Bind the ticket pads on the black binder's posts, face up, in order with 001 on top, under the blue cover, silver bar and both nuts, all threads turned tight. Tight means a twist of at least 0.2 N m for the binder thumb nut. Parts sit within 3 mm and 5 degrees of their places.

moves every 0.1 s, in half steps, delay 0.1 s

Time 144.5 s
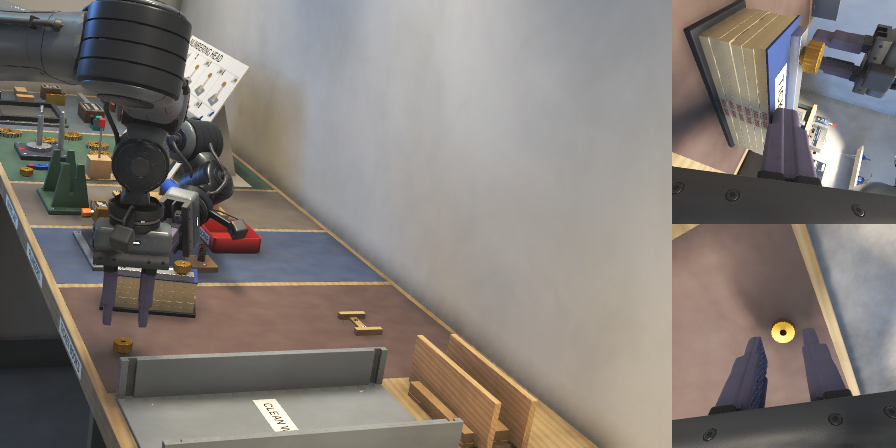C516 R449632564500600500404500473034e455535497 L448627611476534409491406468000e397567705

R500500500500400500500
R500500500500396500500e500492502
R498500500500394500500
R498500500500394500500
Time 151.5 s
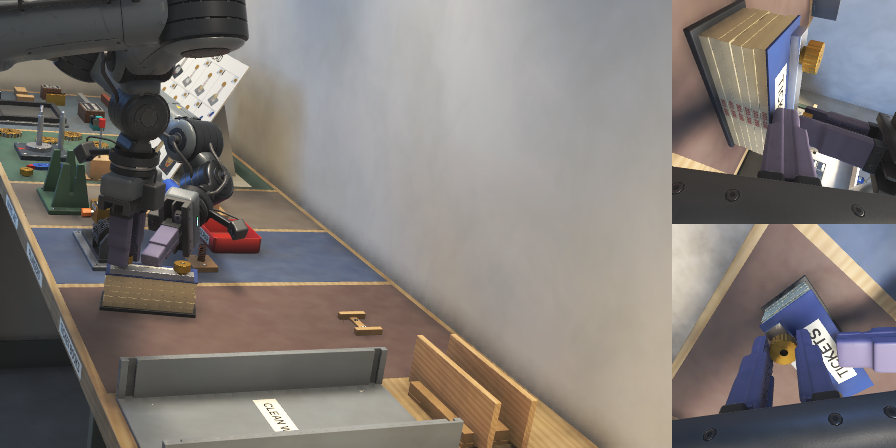C516 R440625601500600500549500587024e465527538 L448627611476534409491406468000e397567705

R500504500500610500500e502506498
R500504500500610500500e498490502
R500504500500610500500
R500504500500610500500e500506500
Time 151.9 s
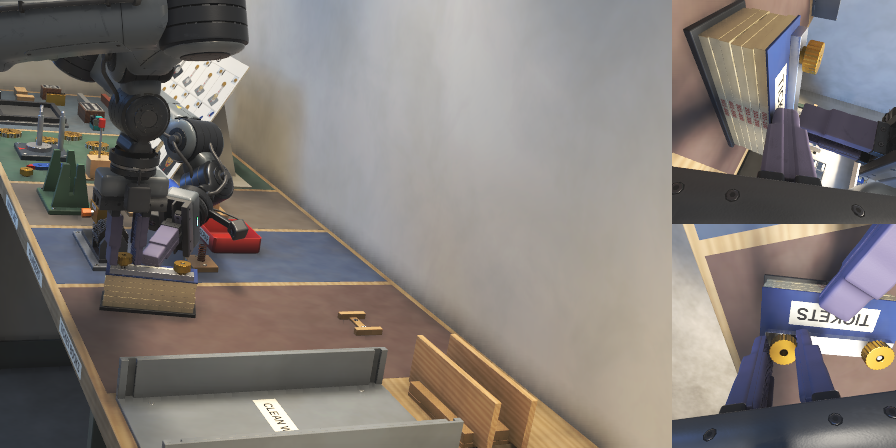C516 R440625600499600500595500533024e465526538 L448627611476534409491406468000e397567705

R500504500500610500500
R500504500500610500500
R500504500500610500500e498492504
R500504500500610500500e496484506
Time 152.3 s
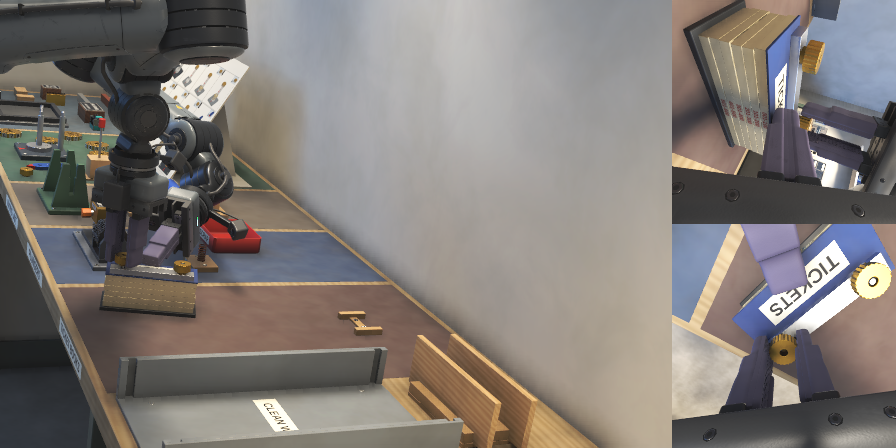C516 R440625600500600500588501452024e465529537 L448627611476533409491406468000e397567705

R500504500500610500500
R500504500500610500500
R500504500500610500500e502512500
R500504500500610500500e496488508
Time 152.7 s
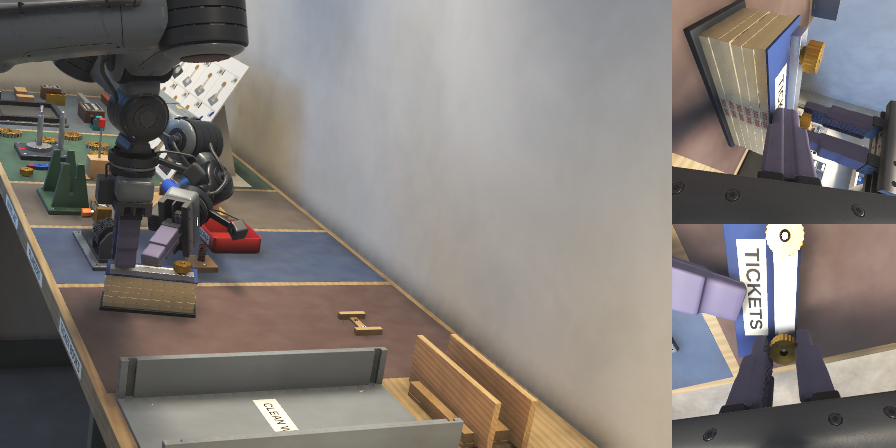C516 R440625601500600501524501403024e465528537 L448627611476533409491406468000e397567705

R500504500500610500500e496486508
R500504500500610502500
R500504500500610502500
R500504500498610500500e504512500
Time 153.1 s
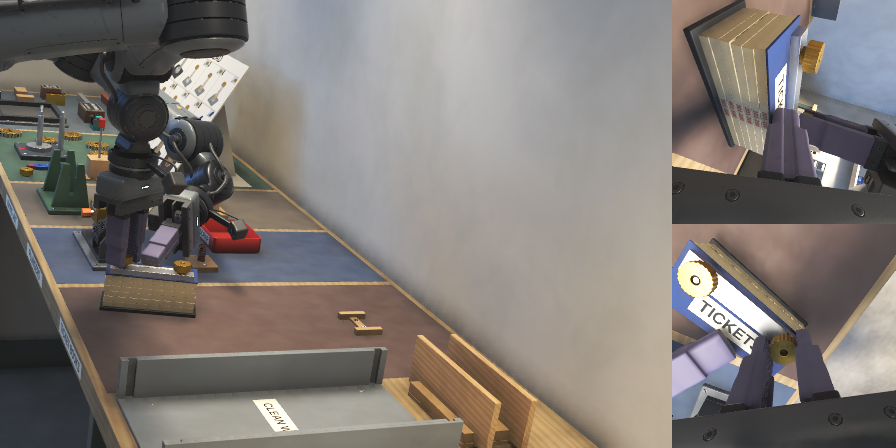C516 R440625601500600501444500417024e465527537 L448627611476534409491406468000e397567705

R500504500498610500500e498490508
R500504500500610500500e496486506
R500504500500610500500
R500504500500608500500e504512496
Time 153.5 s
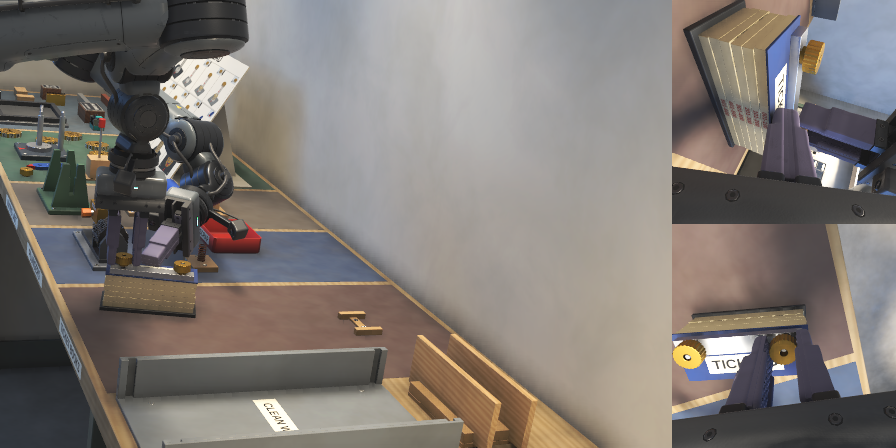C516 R440625601500600500401500486024e465526538 L448627611476533409491406468000e397567705

R500504500500598500500
R500504500500582500500
R500504500500548500500
hold
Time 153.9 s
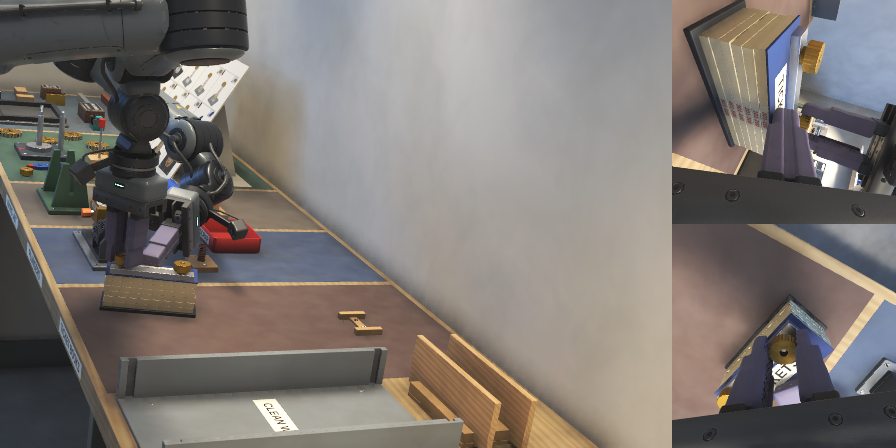C516 R440625601500600500417500555024e465529537 L448627611476534409491406468000e397567705

hold
R500504500500502500510
R500504500500502500507
hold
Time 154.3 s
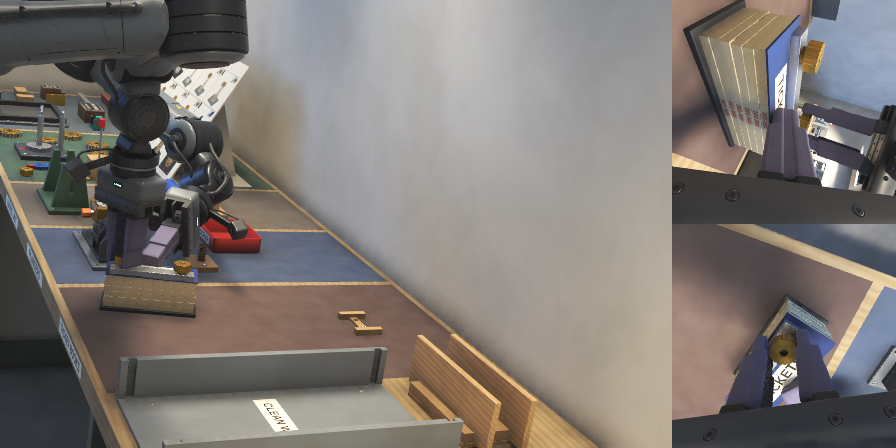C516 R440625601500600500421500561024e465529537 L448627611476534409491406468000e397567705

hold
hold
hold
R498500500500492500500
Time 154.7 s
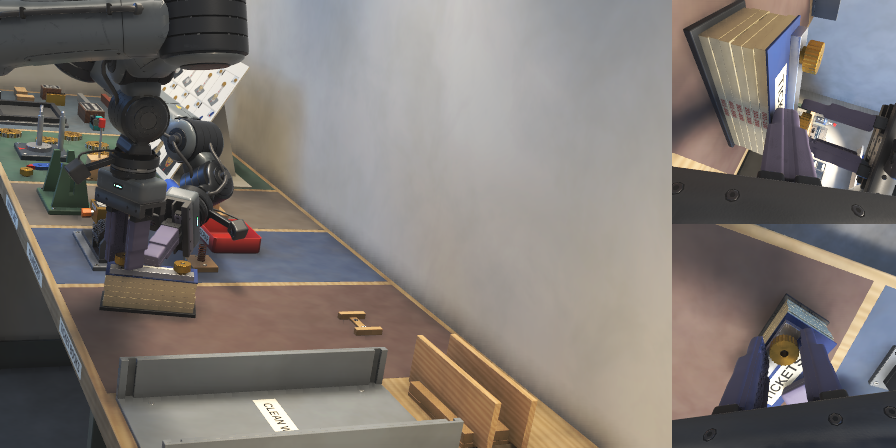C516 R441626601500600500421500561031e465530537 L448627611476534409491406468000e397567705

R498500500500454500500e498488502
R500500500500412500500
R500500498500396500500
R500500498500392500500e496484502
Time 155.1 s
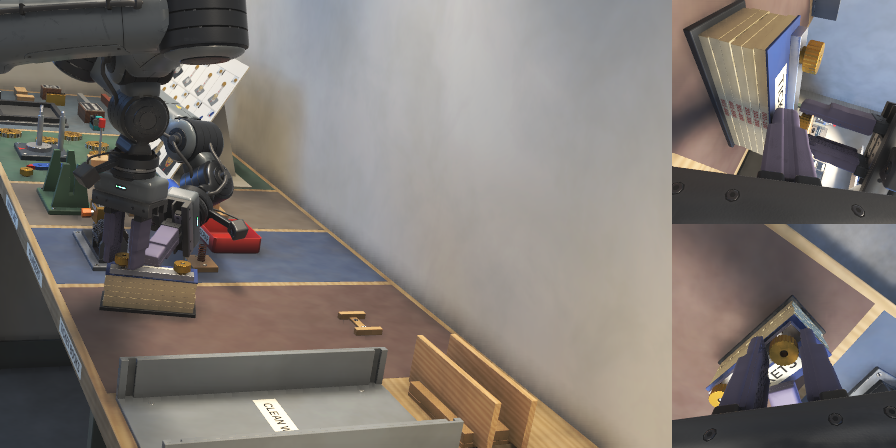C516 R441625601500600500405500531031e465528538 L448627611476534409491406468000e397567705

R500498500500392500500
R500498502500392500500
R498500500500392500500e496486504
R498500500500392500500
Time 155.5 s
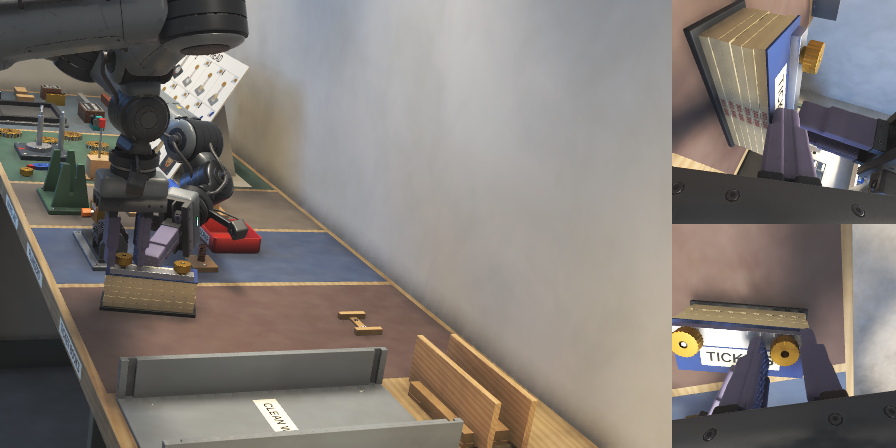C516 R441625601500600500413500450031e464525538 L448627611476534409491406468000e397567705

R500500500500392500500e496484504
R500500500500390500500
R500500500500392500500e496486504
R498500500500392502500
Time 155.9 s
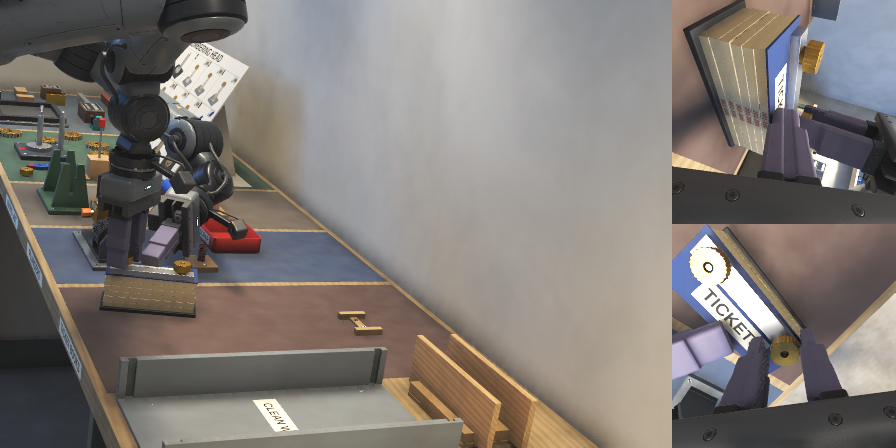C516 R441625601500600500479500402031e463522539 L448627611476534409491406468000e397567705

R498500500500392500500e494482506
R500500500502392500500
R500500500500392500500
R500498500500392500500e494484506
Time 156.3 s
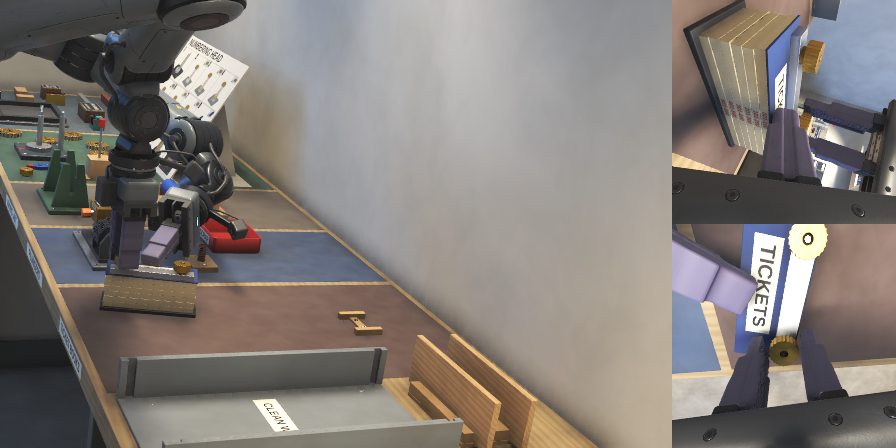C516 R440625601500600500558500418031e462519540 L448627611476534409491406468000e397567705

R498500500500392500500
R498500498500392500500e492482506
R500500500500392500500
R500500500500392502500
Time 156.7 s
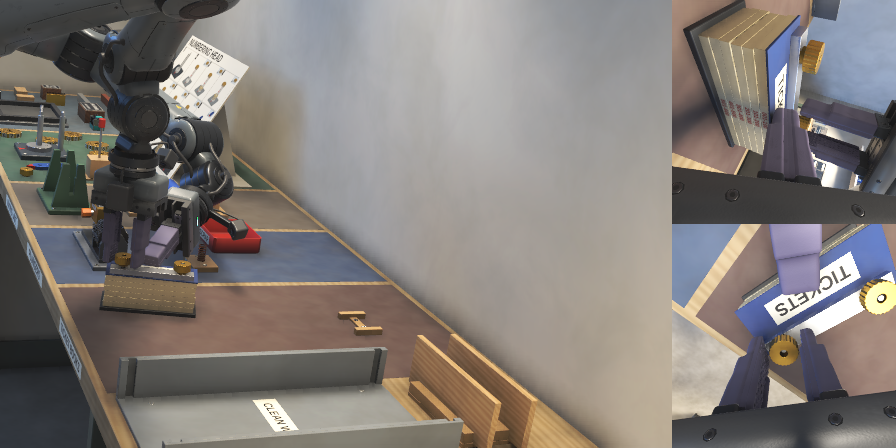C516 R441625601500600500600500498031e460514542 L448627611476533409491406468000e397567705

R500498500500392502500e492482506
R500500500500392500500
R498500500502392500500
R498500500500394500500e494486506
